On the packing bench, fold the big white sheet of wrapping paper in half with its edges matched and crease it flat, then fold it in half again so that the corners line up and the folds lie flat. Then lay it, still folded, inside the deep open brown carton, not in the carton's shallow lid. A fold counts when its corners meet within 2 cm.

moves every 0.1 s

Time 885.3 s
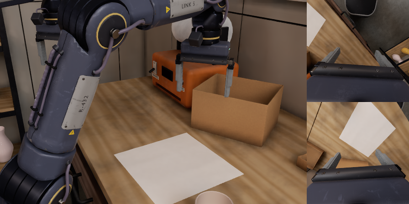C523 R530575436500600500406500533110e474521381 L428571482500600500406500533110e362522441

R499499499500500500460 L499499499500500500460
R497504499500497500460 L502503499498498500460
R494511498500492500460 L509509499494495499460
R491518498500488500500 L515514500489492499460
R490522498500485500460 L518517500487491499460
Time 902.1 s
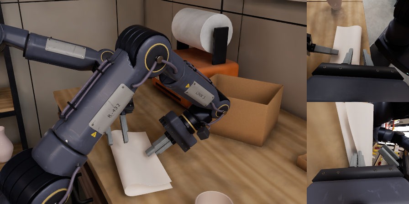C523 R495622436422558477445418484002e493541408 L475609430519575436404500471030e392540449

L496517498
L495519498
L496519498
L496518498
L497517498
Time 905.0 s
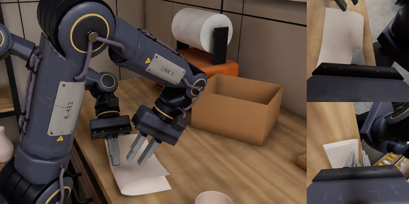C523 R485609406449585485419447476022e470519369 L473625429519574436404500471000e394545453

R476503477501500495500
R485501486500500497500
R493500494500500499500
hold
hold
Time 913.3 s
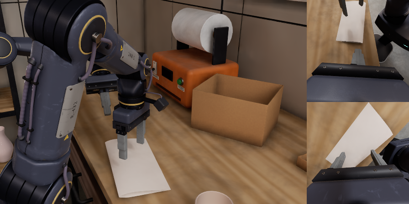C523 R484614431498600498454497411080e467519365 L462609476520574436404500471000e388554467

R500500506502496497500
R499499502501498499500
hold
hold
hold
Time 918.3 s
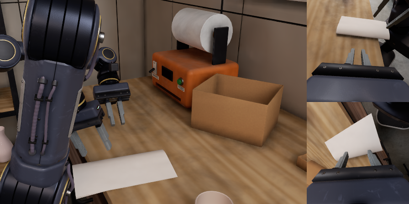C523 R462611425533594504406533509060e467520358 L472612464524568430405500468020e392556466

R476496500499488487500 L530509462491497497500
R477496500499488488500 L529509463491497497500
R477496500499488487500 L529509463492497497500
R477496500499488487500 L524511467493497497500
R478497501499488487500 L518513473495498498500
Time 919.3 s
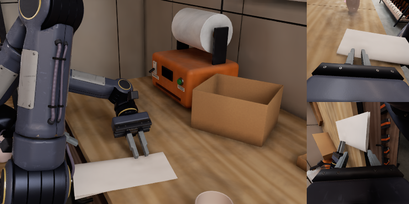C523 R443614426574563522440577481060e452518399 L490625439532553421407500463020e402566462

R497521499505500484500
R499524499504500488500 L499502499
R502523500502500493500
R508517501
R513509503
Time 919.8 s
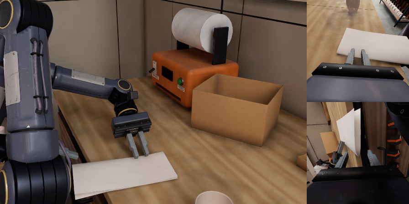C523 R445625426583550525452587485060e431526419 L490625439532552421407500463020e402566462

R515504503
R513500503
R508499502
hold
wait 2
R499499498500501500460
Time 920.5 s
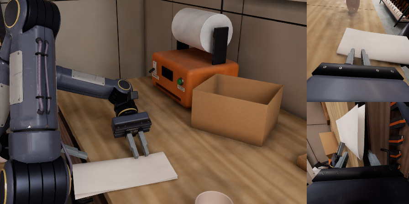C523 R449625428583550525452586485060e435526419 L490625439532552421407500463020e402566462

R499498497500501500460
R500497497500501500460
R500496497
R500495498500500499460
R500494499500500499466
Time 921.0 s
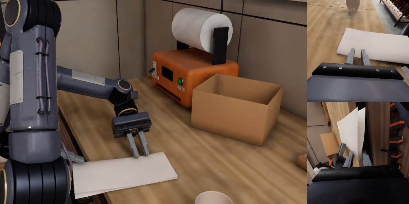C523 R450624427583550524452587486020e436525418 L490625439532552421407500463020e402566462

R500493499
R500493499
R500494499
R500495500
R499496500
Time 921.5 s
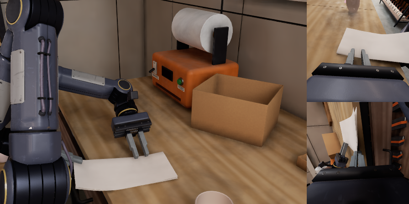C523 R450621427583550524452587486002e438523415 L490625439532552421407500463020e402566462

hold
hold
R499500499
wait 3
R499500498
hold
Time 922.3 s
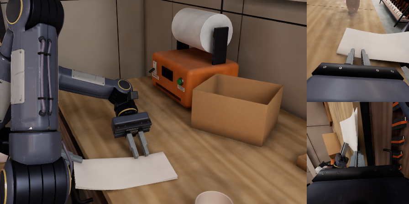C523 R450621427583550524452587486002e438523414 L490625439532552421407500463020e402566462

hold
hold
R502490500499500506500
R505481501497500511500
R508476501496500515500
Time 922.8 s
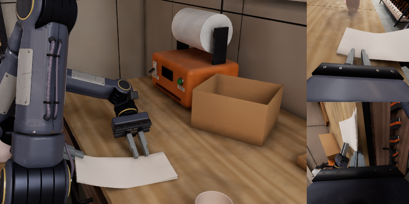C523 R451617427579557523446582484002e448519405 L490625439532552421407500463020e402566462

R509477502496500516500
R511479503495500517500
R511481503495500518500
R511483503495500518500
R512485503495500517500
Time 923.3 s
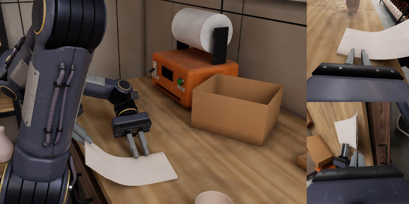C523 R457607428558580516423560478002e467518370 L490625439532552421407500463020e402566462

R513486504495499517500
R513487504495500517500
R513488503495500517500
R514489504495500517500
R514490503496500518500 L499502499
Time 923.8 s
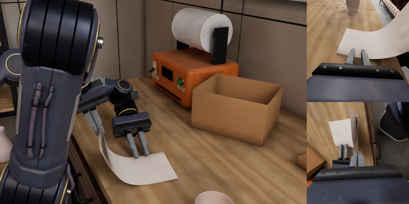C523 R464601431530595508409531473002e467521354 L490625439532552421407500463020e402566462

R514491503495500518500 L498502498
R513493501495499517500 L497502497
R512494500495500517500 L495502495
R510495499495500517500 L493502494
R510496499495500518500 L492502493
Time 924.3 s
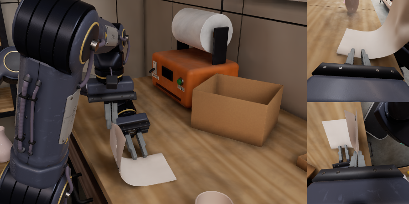C523 R471597432498600499404498472002e466520356 L489625438532553421407500463020e401564462

R510498499495500517500 L493502494
R510499499495500517500 L492502493
R511500498495500518500 L492502492
R511501499495500518500 L492502493
R511504499495500518500 L493502494
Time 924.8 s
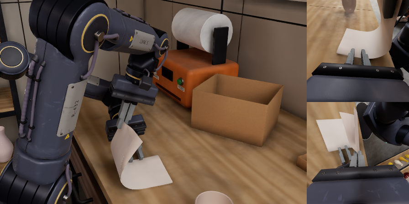C523 R477597431467594491410465474002e468519367 L487625435532552421407501463020e399561463

R511507500495500518500 L494502495
R511510500495500518500 L495502496
R512513502495500518500 L496502496
R513516503495500517500
R514519504495500517500
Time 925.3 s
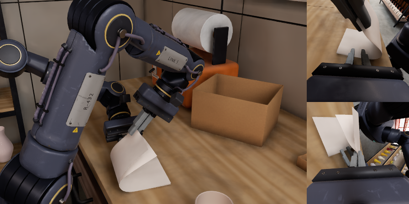C523 R484603432439577482426436478002e476523387 L485625433532552421407500462020e398559463

R514521503495500516500
R514523503496500515500
R511520503497500511500
R508517502497500509500
R504509501
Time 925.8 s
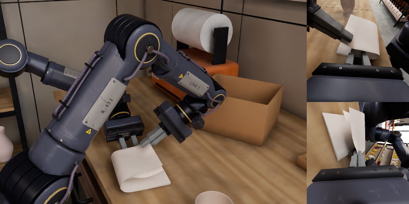C523 R491614434421558477445418484002e488535404 L485625433532552421407500462020e398559463

hold
hold
R498499499500500500500
hold
hold
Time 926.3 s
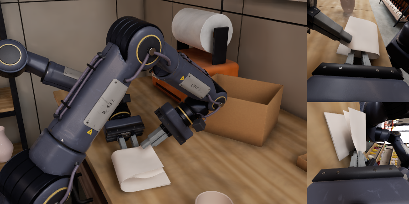C523 R491615434421557477445418484002e489536405 L485625433532552421407500463020e398559463

R504501501
R508503502 L498501500
R508503502 L497498504
R506502502 L495495509
R503501501 L492493518
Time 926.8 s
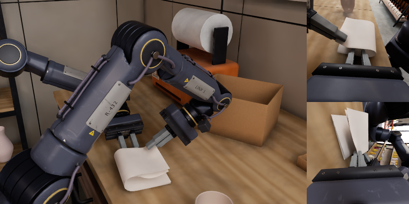C523 R495616435421557477445418484002e491538407 L484624436532553421407500463020e397559463

L490491524501500500500
R499502499 L486483521503501501500
R499504499 L483472511507503503500
R499506499 L482465494510505504500
R499505499 L485468480512505504500
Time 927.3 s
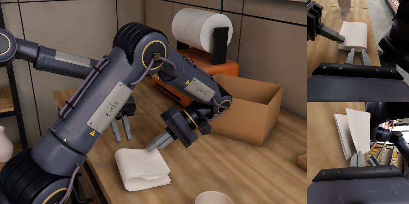C523 R495618435421557477445418484002e492539407 L477612441526562426406500467020e392551461

R499503500 L493480467512505504500
L500493460512504504500
L503501465508503503500
L502502475505501501500
L500501488503500500500
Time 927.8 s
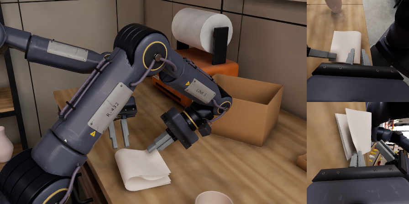C523 R495619436421557477445418484002e492540408 L478609425519574435404500472020e393541449

hold
hold
hold
hold
L498505498500500500480
L496511498
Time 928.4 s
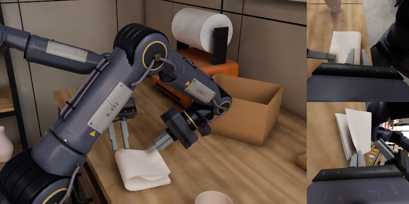C523 R495619435421557477445418484002e492540408 L477611425519574436404500471020e393540448

L495514498
L496513499
L497513499
L497513499
L497514499
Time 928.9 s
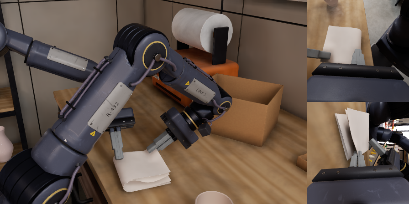C523 R495619436421557477445418484002e492540408 L476617424519574436404500471000e394542449

L497514499
L497512499
L498511499
L498510499
L498509500
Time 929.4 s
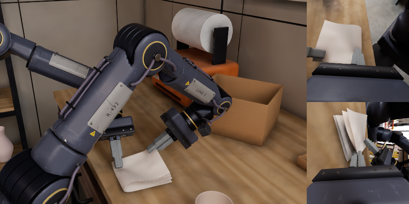C523 R495619435421557477445418484002e492540408 L476624424520574436404501471000e395544451

L498506499
L498503499
hold
hold
R500499499500500500520
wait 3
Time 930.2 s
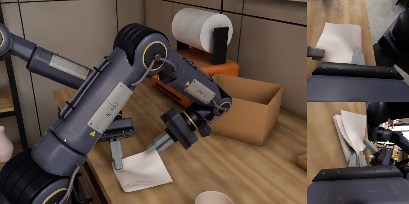C523 R495619435421557477445418484014e492540408 L476625424520574436404501471000e395545451

hold
hold
R500498500
R505493502
R511488503
R515485501501500498500
